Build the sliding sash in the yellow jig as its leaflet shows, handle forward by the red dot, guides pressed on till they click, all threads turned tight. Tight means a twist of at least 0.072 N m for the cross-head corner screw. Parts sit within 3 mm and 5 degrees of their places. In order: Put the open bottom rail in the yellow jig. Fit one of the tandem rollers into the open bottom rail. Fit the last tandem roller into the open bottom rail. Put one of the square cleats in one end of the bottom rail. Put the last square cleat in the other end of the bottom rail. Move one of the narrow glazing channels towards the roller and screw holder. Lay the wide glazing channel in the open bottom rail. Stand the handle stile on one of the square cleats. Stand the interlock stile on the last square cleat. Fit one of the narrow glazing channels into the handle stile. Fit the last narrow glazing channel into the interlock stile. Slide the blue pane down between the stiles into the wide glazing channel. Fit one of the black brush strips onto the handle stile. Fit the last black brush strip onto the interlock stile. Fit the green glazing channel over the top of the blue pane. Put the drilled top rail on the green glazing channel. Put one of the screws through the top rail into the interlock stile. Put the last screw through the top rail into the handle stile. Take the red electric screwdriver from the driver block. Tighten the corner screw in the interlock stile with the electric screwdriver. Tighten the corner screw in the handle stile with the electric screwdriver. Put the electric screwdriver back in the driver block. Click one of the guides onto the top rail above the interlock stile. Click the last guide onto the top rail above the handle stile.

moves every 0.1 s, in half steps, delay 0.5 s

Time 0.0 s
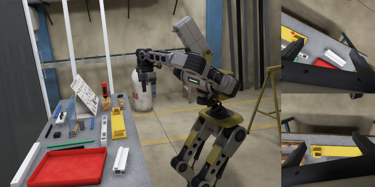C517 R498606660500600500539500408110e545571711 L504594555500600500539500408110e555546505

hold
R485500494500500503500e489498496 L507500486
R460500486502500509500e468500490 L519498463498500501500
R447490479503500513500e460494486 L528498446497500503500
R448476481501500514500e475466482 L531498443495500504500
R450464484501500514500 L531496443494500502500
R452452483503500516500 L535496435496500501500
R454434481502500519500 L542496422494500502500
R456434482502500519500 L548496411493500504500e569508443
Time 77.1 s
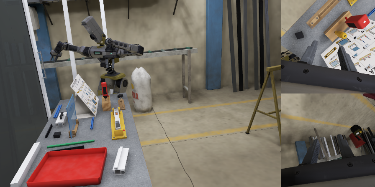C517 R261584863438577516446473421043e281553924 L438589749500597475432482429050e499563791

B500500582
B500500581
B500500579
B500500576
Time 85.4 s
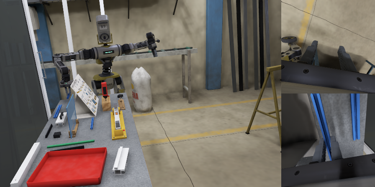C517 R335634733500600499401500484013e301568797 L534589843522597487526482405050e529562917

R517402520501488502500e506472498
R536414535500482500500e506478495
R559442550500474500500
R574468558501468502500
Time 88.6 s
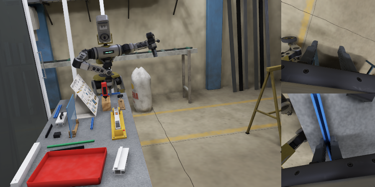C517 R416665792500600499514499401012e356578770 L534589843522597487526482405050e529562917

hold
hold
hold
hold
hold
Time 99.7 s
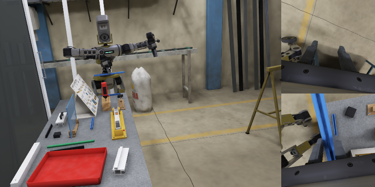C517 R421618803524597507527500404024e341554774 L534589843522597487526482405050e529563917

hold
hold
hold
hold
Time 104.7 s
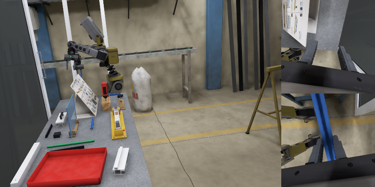C517 R328632871507597475403500474024e308561954 L336589761483597482402482496050e408562749

B498500497
B489500500
B474500500
R503498500 B459500500
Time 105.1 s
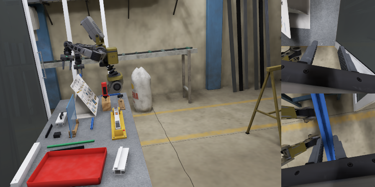C517 R328632877505597475402500481024e313561960 L328589767482597483402482503050e399562749

B449500500
B445500500
B447500500
B455500500
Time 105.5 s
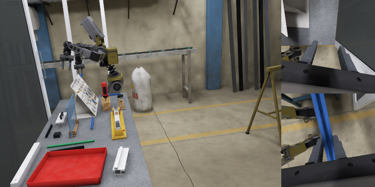C517 R330632878505597475402501482024e318561961 L330590767482597483402482504050e404562750

B467500500
B483500500
B495500498
B499500493
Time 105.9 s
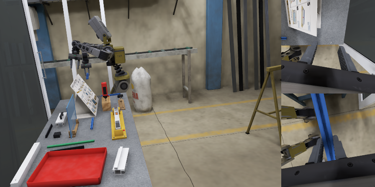C517 R352632881505597475402500482024e341561964 L352589771481597483402482504050e427563753

B495500487
B490500480
B485500473
B482501466
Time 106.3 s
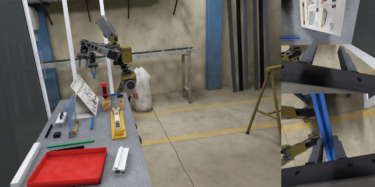C517 R365632883504597475402500482024e351561966 L365589773481597483402481504050e436563755

L498500501 B479501460
B476501455
B473501449
B471501444
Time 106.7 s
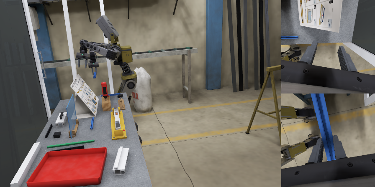C517 R367632887504597474401500487024e359561971 L362589777480597484402482509050e432562756

B468502439
B466502434
R501498502 L501498502 B464502430
B462503427
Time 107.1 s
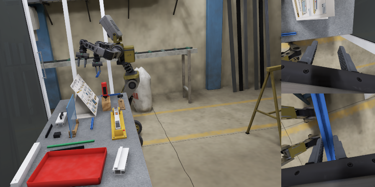C517 R377632897500597474400500500024e381561982 L358589788479597487404482521050e424562759

B460503423
B459503420
L500500500 B458503419
B457503418
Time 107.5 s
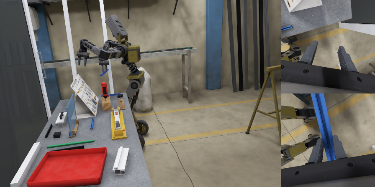C517 R395632909495597475402500519024e416561993 L355589806477597491410482539050e414562765

B457503416
B457504415
B457504415
B457503416
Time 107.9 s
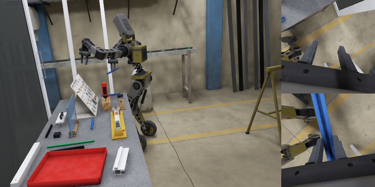C517 R419632920489597476409500541024e460561996 L356589829475597497421482559050e404562775

B457503418
B458503419
B459503421
B461503424
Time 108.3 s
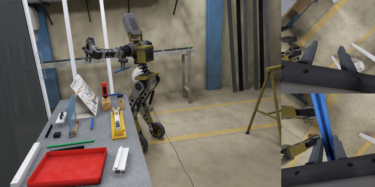C517 R447632924484597480422500563024e507561987 L363589853475597503439482577050e396562788

B463503428
B464502431
B466502435
R500500500 B469502440
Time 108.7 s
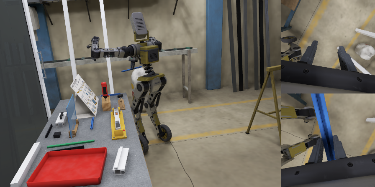C517 R475632921479597484440500580024e548561968 L376589873477597509460482590050e391562802

B472501445
L497502500 B474501450
B477501455
L499500498 B480501462
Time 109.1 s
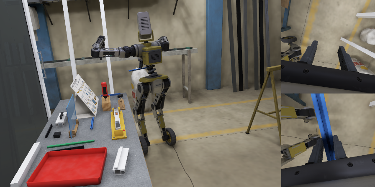C517 R498632913476597489459500591024e578561944 L391589887479597514480482596050e391562815

B484500468
R498500501 B487500474
L500500500 B490500481
L499500498 B494500488
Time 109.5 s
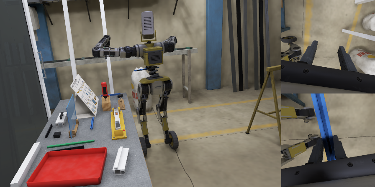C517 R514632904475597493474500597024e597561922 L404589896482597517496482598050e392562824

R497500500 B497500495
B497500499
R500500500 B493500500
L499500498 B488500500
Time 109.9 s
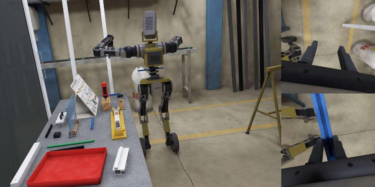C517 R522632898474597496483500599024e605561910 L412589900483597519505482598050e393562828

B481500500
B475500500
B470500500
B465500500
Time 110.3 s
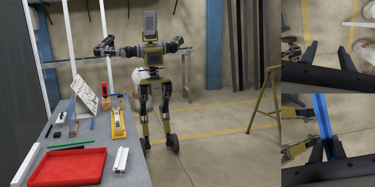C517 R523632896475597496485500599024e606561908 L413589899484597519507482598050e393562828

B460500499
B455500499
B451500500
B447500500
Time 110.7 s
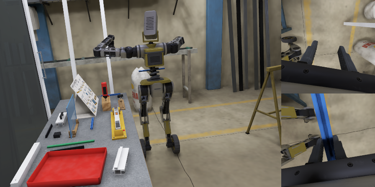C517 R524632887474597496485500599024e607561898 L414589891484597519507482598050e394563817

B443500500
B439500500
B436500500
B434500499
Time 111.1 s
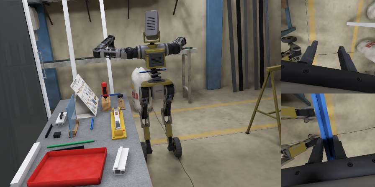C517 R526632869474597496485500599024e610561878 L416589873484597519507482598050e397563799

B431500499
B429500500
B428500500
B427500500
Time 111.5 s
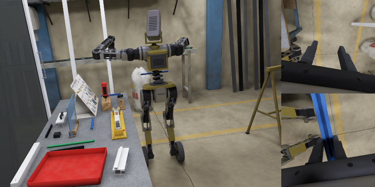C517 R529632844474597496485500599024e613561852 L419589847484597519507482598050e400563772

B426500500
B426500500
B427500499
B427500499
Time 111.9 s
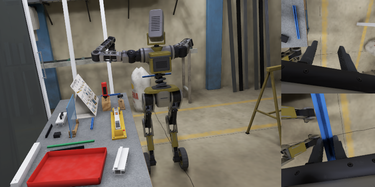C517 R533632814474597496485500599024e617561822 L423589817484597519507482598050e403563742

B428500500
B430500500
L500500500 B433500500
B436500500
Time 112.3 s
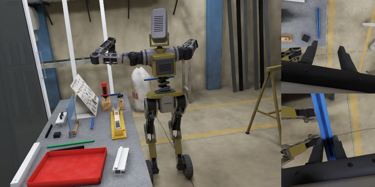C517 R537632782474597496485500599024e621561790 L427589785484597519507482598050e407563710

B438500500
B441500500
B445500500
B449500499
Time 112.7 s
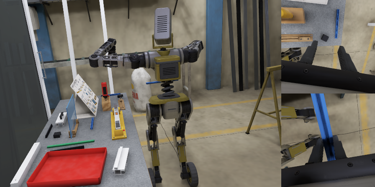C517 R541632751474597496485500599024e624561759 L430589755484597519507482598050e411563680

B454500499
B459500500
B463500500
B468500500
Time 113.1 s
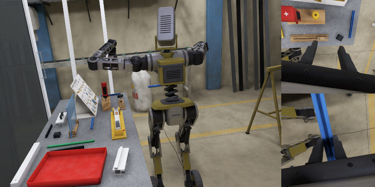C517 R544632724474597496485500599024e627561733 L433589728484597519507482598050e414563654

B474500500
B480500500
B485500500
B490500500
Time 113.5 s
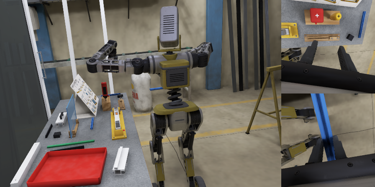C517 R546632705474597496485500599024e630561715 L436589709484597519507482598050e416563636

hold
B500500503
B502500509
B503500517
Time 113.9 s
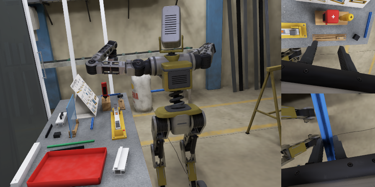C517 R547632694474597496485500599024e631561705 L437589698484597519507482598050e417563627

B504500524
L499500498 B504500530
B505501536
R499500498 B507501542
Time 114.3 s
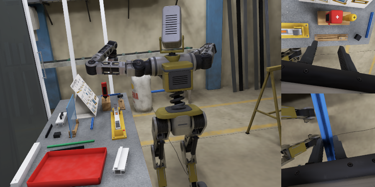C517 R547632693474597496485500599024e630561706 L437589696484597519507482598050e417563624

B508500548
R498500501 B509500554
B509501559
L499500498 B510501563
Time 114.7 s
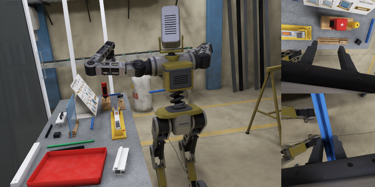C517 R541632694475597494477500597024e621561714 L431589689482597518499482598050e417563614

B511501568
B512500572
B512500575
B512501578
